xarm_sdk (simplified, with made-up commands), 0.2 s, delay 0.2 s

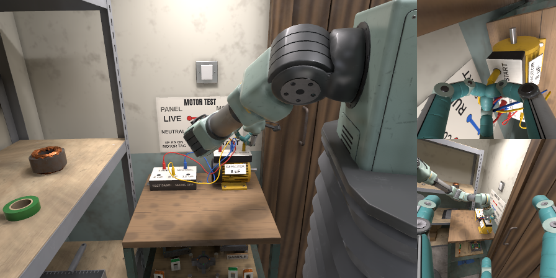R 450 -157 519, 3 100 -9, 95 -6 -29, 142, tips 0 -82 147, 71 41 147, -71 41 147. L 574 362 184, 44 32 -84, -70 -46 -54, 0, tips 0 5 134, 7 -4 135, -7 -4 135. Base. Camera -415 251 558, 91 24 -35, 25 -97 -2
right.set_servo_cartesian([449.7, -157.2, 518.8, -107.5, -72.1, 14.9])
right.set_gripper_position(850)
right.move_thumb(0.0, -81.8, 146.7)
right.move_index(70.7, 40.8, 146.7)
right.move_middle(-70.7, 40.8, 146.7)
left.set_servo_cartesian([574.2, 361.6, 183.8, -147.1, 1.3, -55.9])
left.set_gripper_position(0)
left.move_thumb(0.0, 5.1, 134.1)
left.move_index(6.5, -3.9, 135.5)
left.move_middle(-7.0, -3.7, 135.3)
base.move(0.0, 0.0, 0.0)

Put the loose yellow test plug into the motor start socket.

right.set_servo_cartesian([449.3, -157.3, 518.8, -107.6, -72.1, 15.0])
left.set_servo_cartesian([574.1, 362.0, 186.6, -146.9, 1.3, -55.8])
left.set_gripper_position(77)
left.move_thumb(0.0, 14.6, 133.0)
left.move_index(12.6, -7.7, 133.1)
left.move_middle(-12.9, -7.5, 132.9)
base.move(-0.1, -0.1, 0.0)
